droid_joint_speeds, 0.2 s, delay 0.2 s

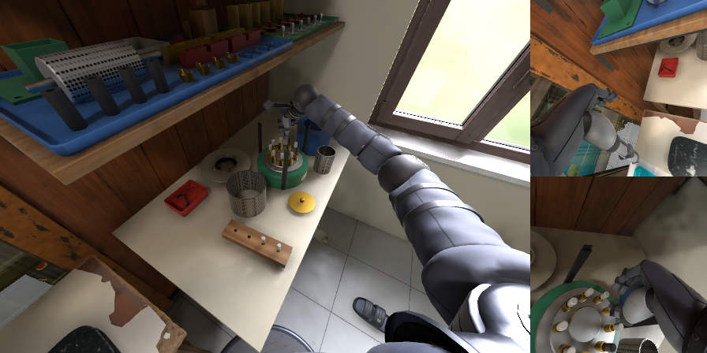R joints 70 31 -55 69 42 -69 34, 740 -242 175, 8 1 -100, 99 -7 8, 23, tips 14 28 124, 24 65 125, 6 66 125, -10 41 64, -22 39 58. L joints 125 94 -63 124 105 -110 33, 300 399 432, 0 0 -100, -100 0 0, 96, tips 15 12 123, 21 -106 124, 4 -106 125, -13 -107 122, -28 -104 102. Torso joints 679. Base. Head -13 46. Camera 129 -19 592, 68 -16 -72, -23 -97 0

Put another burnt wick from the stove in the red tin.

[-0.02, 0.04, 0.01, 0.00, 0.01, 0.02, -0.01, 0.76, 0.000, 0.000, 0.000, 0.000, 0.000, 0.000, 0.000, 0.000, 0.000, 0.000, 0.000, 0.000, 0.000, 0.000, 0.000, 0.00, -0.01, 0.00, 0.00, 0.00, 0.00, 0.01, 0.00, 0.000, 0.000, 0.000, 0.000, 0.000, 0.000, 0.000, 0.000, 0.000, 0.000, 0.000, 0.000, 0.000, 0.000, 0.000, 0.000, 0.000, 0.000, 0.00, 0.00, 0.00]
